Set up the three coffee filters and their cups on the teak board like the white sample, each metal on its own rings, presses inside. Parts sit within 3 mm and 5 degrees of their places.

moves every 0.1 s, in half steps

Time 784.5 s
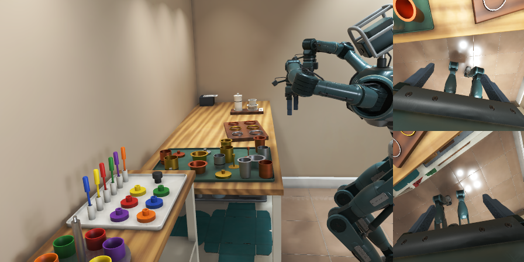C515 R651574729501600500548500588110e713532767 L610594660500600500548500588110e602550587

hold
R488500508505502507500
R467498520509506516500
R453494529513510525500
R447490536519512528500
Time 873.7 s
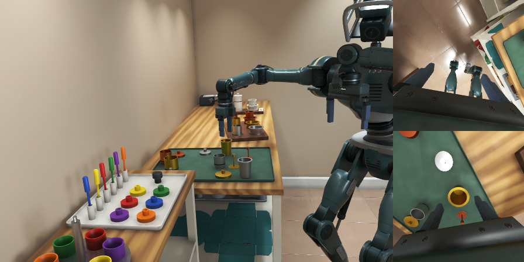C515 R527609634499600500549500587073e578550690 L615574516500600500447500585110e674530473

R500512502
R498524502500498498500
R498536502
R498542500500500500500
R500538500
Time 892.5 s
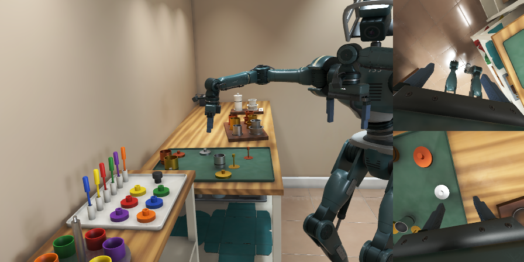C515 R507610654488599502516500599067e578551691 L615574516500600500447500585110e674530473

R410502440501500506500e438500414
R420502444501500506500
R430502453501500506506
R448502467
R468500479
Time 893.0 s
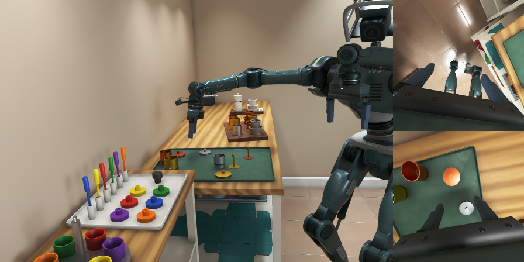C515 R487610640484599502516500599073e565552668 L615574516500600500447500585110e675530473

R485500493
hold
hold
R500500500
hold
hold
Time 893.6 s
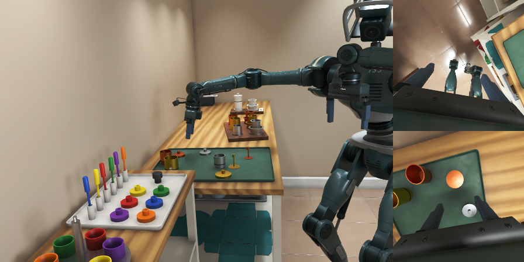C515 R485610639484599502516500599073e564552665 L615574516500600500447500585110e675530473

B502502500
B510507500
B521514500
B531521500
B538527500
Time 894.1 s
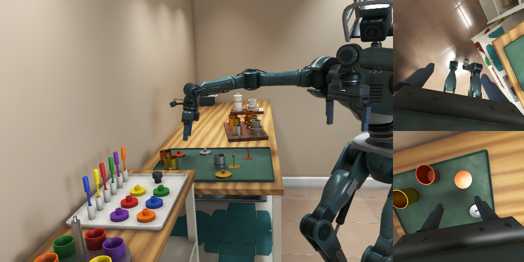C515 R481610630483599502516500599073e560552656 L611574507500600500447500585110e671530464

B544531500
B546532500
B546532500
B543530499
B538527499
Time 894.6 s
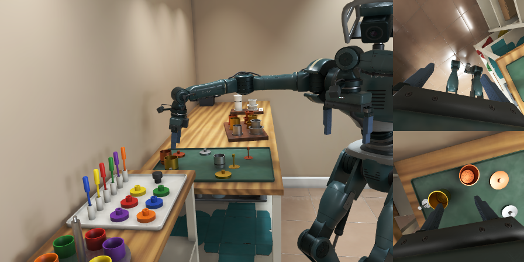C515 R470610603484599502516500599073e548552629 L599574480500600500447500585110e659530436

B530521500
B520514500
B509506500
hold
hold
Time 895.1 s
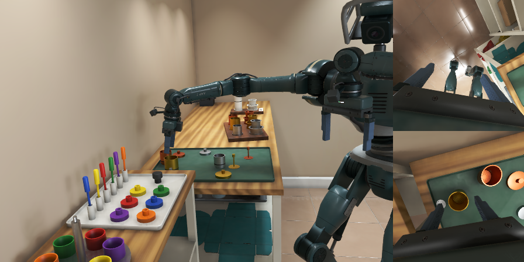C515 R465610592484599503516500599073e544552618 L595574469500600501447500585110e654530426

hold
hold
hold
hold
R501506496
R504516493
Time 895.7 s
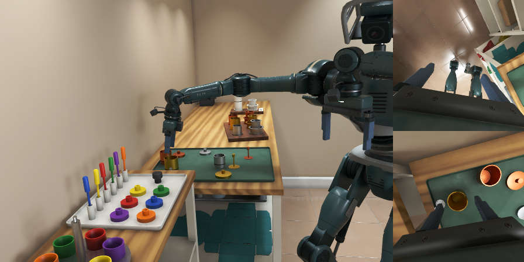C515 R465611592483599502516500599073e544552618 L595574469500600500447500585110e654530426

R504526493
R503534496502498502500
R501540496
R500542498500500500500
R500534498
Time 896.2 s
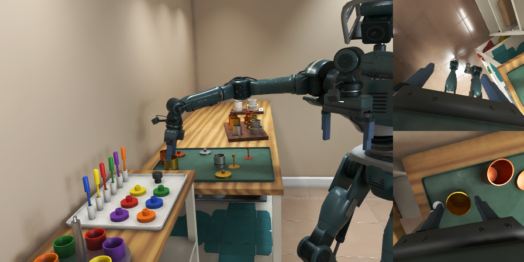C515 R466619591483598503516500599073e544556618 L595574469500600500447500585110e654530426

R500524500
R500512502
hold
hold
R500500500500500500482
hold
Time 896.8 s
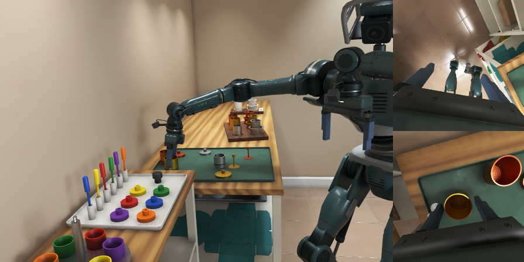C515 R466623591483598503516500599073e544557617 L595574469500600500447500585110e654530426

hold
hold
hold
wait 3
R500486500500500500493
R504472503
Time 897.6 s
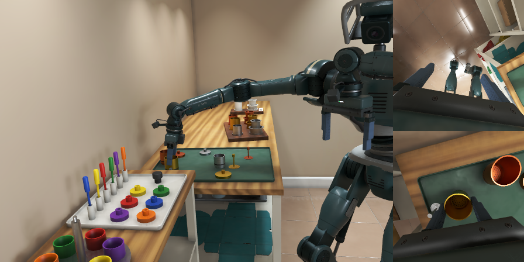C515 R466623591483599503516500599057e544557617 L595574469500600500447500585110e654530426

R515464526500502502500
R528466553500506500504
R539472576500510500500
R547476586498514500500
R552480591498516500500
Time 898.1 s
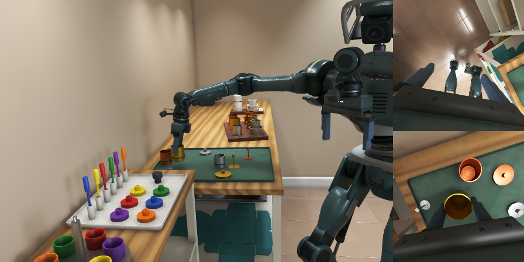C515 R473615603482598504521500598057e551553634 L595574469500600500447500585110e654530426

R554480595500516500500
R552482593500516498500
R552484593500516498500
R552484593500516500500
R554484595500516500500
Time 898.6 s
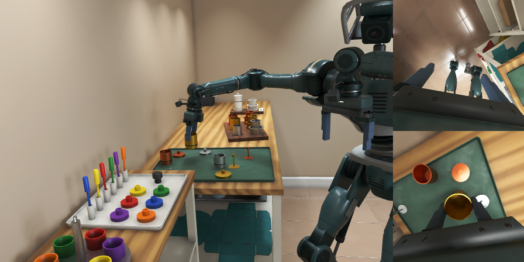C515 R488610631483598506537500593057e568551653 L595574469500600500447500585110e654530426

R552484593500514500500
R552484593500514500500
R554482595500516500500
R554484595500516498500e561504531
R552484595500516498500e558506526
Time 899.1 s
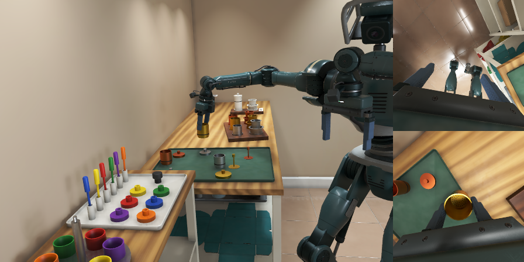C515 R503606657484598508550501587057e585551664 L595574469500600500447500585110e654530426

R552484595500516500500e556504524
R554482595502516500500e553500521
R552484593502516500500e549500512
R552484593500516500500e543502511
R552484593500516500500e539500510
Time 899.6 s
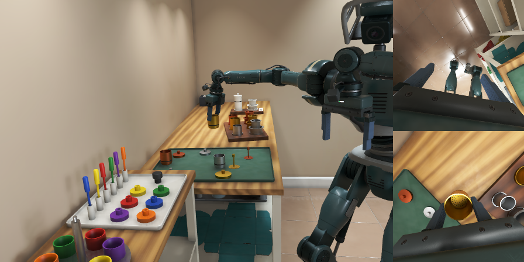C515 R515602680486598511561500579057e599551669 L595574469500600500447500585110e654530426

R554484593500516500500e535500507
R554484593500514500500e527500506
R552484593500514500500e520500504
R552484593502516498500e514496503
R554484595502516498500e508496502
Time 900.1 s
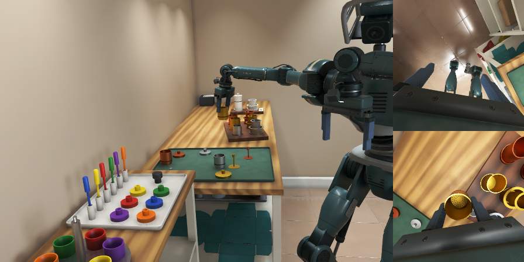C515 R530597705487598512572501570057e606551671 L595574469500600500447500585110e654530426

R551482590500516500500
R546486581500514500500
R540488572502512500500
R528490551502508500500
R518494532
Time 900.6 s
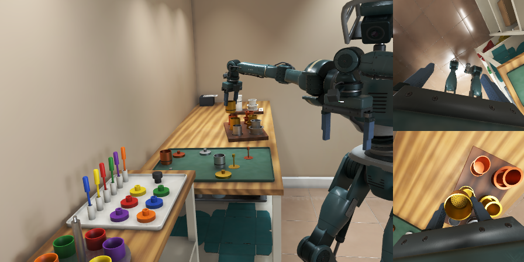C515 R543593729489598514581501559057e603549670 L595574469500600500447500585110e654530426

R507496514500502500500
R503498505
hold
hold
R509504498
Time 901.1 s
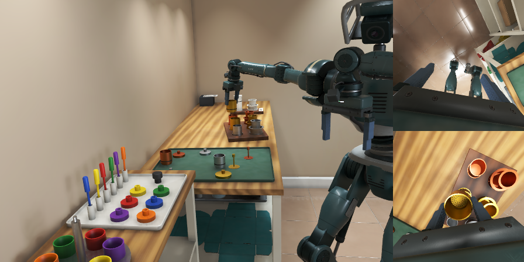C515 R544593730489598514581501559057e602548670 L595574469500600500447500585110e654530426

R517514495502500498500
R521530496
R517540495
R511538496e514520503
R504530499e502520502
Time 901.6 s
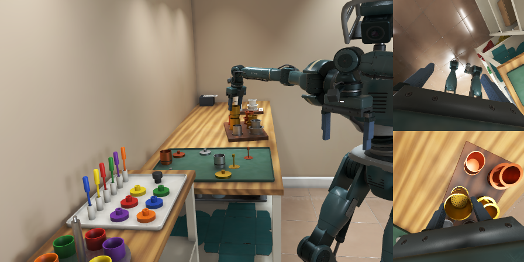C515 R548602730490598515581500558057e609552671 L595574469500600500447500585110e654530426

R500522500
R500516500
R500508500
hold
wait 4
R502500502
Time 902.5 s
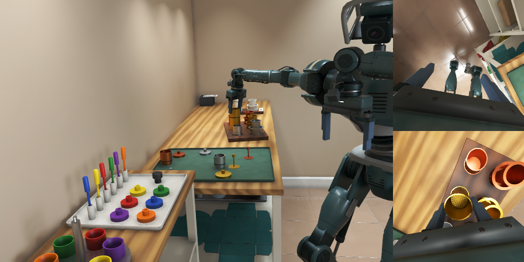C515 R548605729490598515581500558057e609554671 L595574469500600500447500585110e654530426

hold
hold
hold
R500500502500500500510
R500500502500500500509
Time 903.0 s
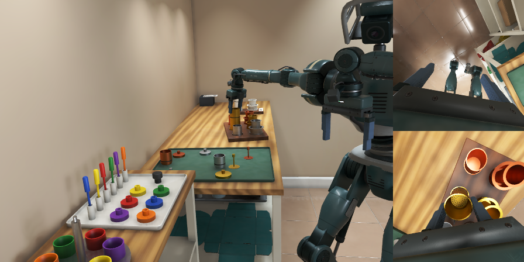C515 R548605730490598514581500558057e609554671 L595574469500600500447500585110e654530426

hold
hold
hold
hold
hold
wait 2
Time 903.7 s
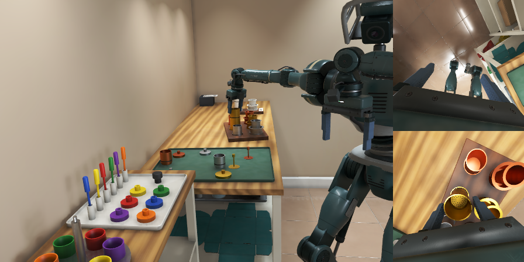C515 R548605730490598514581500559066e609554671 L595574469500600500447500585110e654530426

hold
R500490500
R500478500
R500466498
R499462494
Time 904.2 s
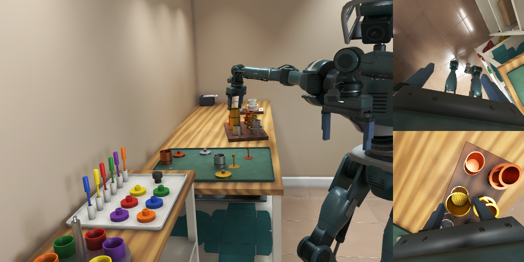C515 R548600730490598514581500559066e609552671 L595574469500600500447500585110e654530426

R491472465500498498500
R483486433498496498500
R480498410496494499500
R476506399496492499500e529512500
R475512397496492497500e518514500
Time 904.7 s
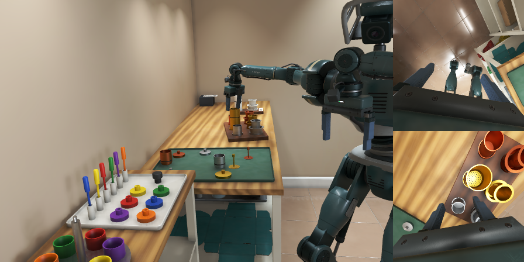C515 R543597709490599512578500563066e616552672 L595574469500600500447500585110e654530426

R475514397496492497500e510508500
R477516397495492497500e500506500
R477516397495492497500e492504500
R473516396496492497500e488502499
R473516394496492497500e478502499
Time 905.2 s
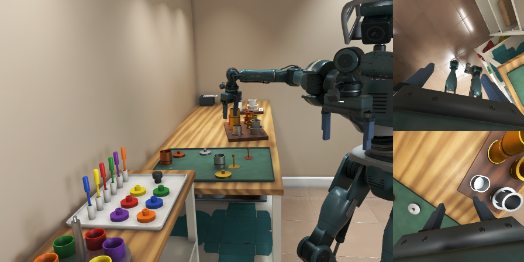C515 R537602681493599509573499568066e616553672 L595574469500600500447500585110e654530426

R475514395495492497500e476504499
R476514399495492497500e470504498
R475516397496490497500e462498498
R475516397496490497500e456496495
R476514399496492497500e447502491
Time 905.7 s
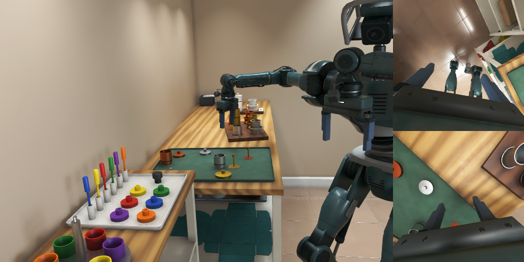C515 R530606653495600506567499574066e606553671 L595574469500600500447500585110e654530426

R475514397496492497500e445498490
R477516397496492497500
R475516395496492497500
R475514397496492497500
R476516399496492497500
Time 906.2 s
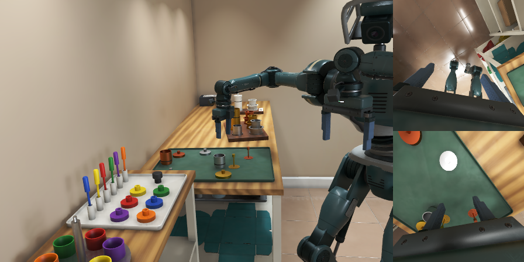C515 R524610625497600503562499579066e589552666 L595574469500600500447500585110e654530426

R476514399496492497500
R476514399496492497500
R479512408496492497500
R482510423496494497497
R485508446498496498500
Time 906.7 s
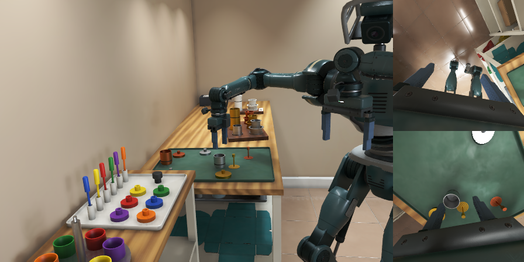C515 R518613600500600501556499583063e570551655 L595574469500600500447500585110e654530426

R491506465
R495502483
hold
hold
hold
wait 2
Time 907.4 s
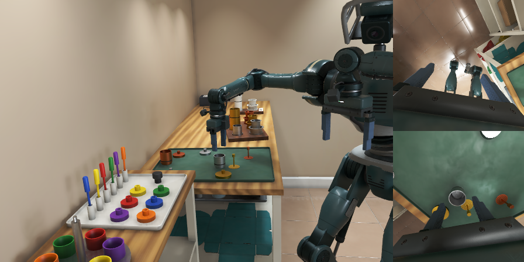C515 R517614597500600501556499583063e567551652 L595574469500600500447500585110e654530426

R500514498
R499528496498498502500
R499542496
R498550498
R500544500
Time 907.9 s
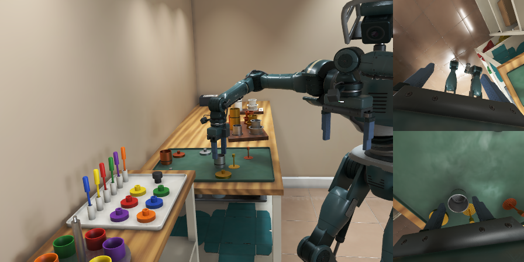C515 R517624596500600500555500583063e566553652 L595574469500600500447500585110e654530426

R500530500
R500514500
hold
hold
R500500500500500500482
hold
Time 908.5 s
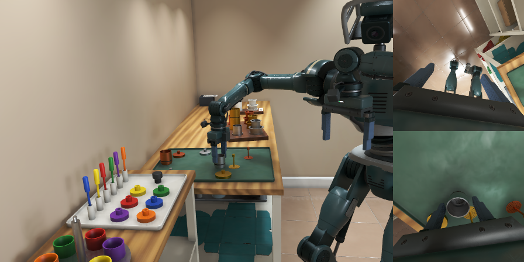C515 R517626596500600500555501583063e565553651 L595574469500600500447500585110e654530426

hold
hold
hold
hold
R500486500500500500493
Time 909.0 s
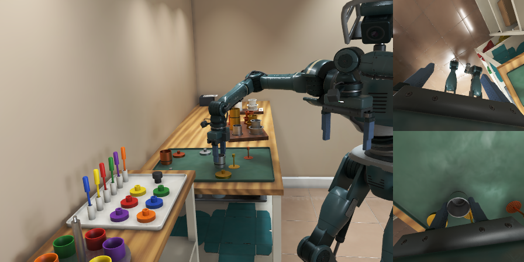C515 R517626596500600500555501583047e565553651 L595574469500600500447500585110e654530426

R501472504
R508466530
R515466563
R523470587
R526474601
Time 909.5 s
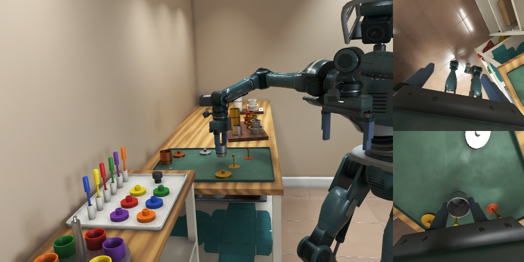C515 R521618611499600499555501583047e575551659 L595574469500600500447500585110e654530426

R528478608e581502544 Le500500500
R528480610e580508537
R528480608
R528482610
R528482608502502498500
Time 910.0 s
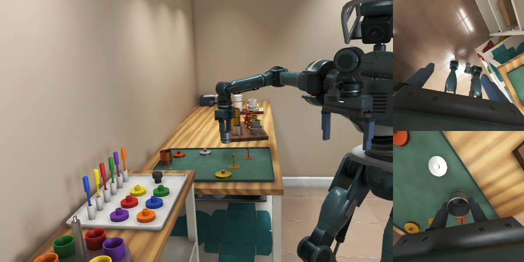C515 R528613638500600499555501583047e596552669 L595574469500600500447500585110e654530426

R528482608
R528482610e557506510
R528482610
R526482610
R526480608
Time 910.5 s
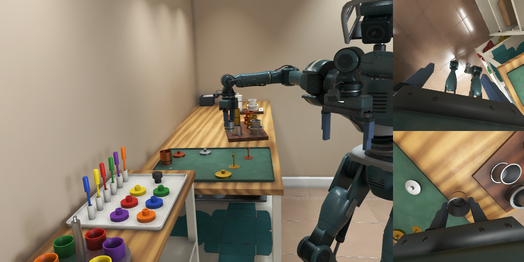C515 R535608668500600499556501583047e610552671 L595574469500600500447500585110e654530426

R529480606e526500501
R528482608e514504501
R524484599
R521486586
R515490563
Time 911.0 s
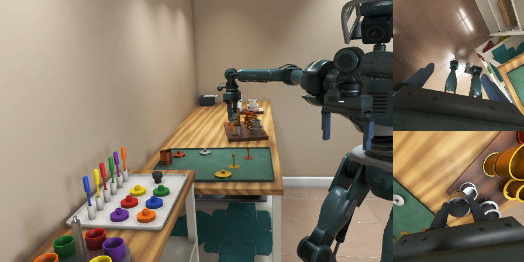C515 R543603697500600499556501583047e613551672 L595574469500600500447500585110e654530426

R510492539
R503496517
R501498506
hold
hold
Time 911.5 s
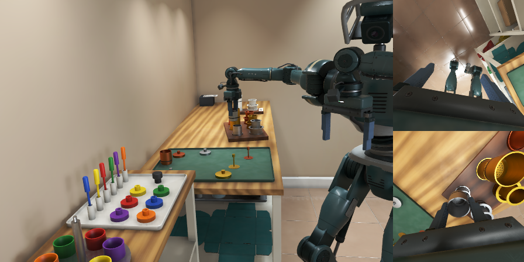C515 R543602700500600500556500583047e612551671 L595574469500600500447500585110e654530426

R509504498
R518508500
R522518501
R522528501
R514532501
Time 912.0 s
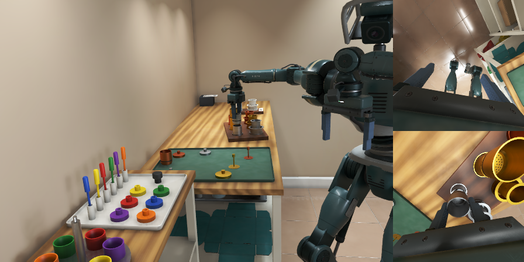C515 R548607701500600500556500583047e617551672 L595574469500600500447500585110e654530426

R504528499e506512499
R500522498e500512500
R500516500e502510498
hold
R500502500502500500500
